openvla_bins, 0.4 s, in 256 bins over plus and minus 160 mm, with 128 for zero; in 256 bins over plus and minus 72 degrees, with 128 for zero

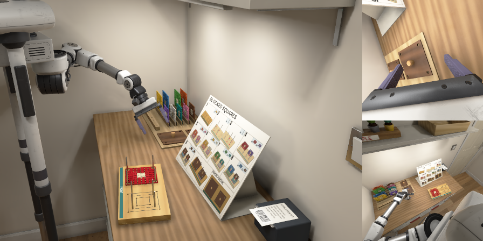R -117 24 1584, 47 88 4, -88 47 3, 104. Base. Camera 702, 0 -92 -38

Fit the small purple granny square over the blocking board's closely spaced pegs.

135 95 184 178 171 117 241 128 128 128
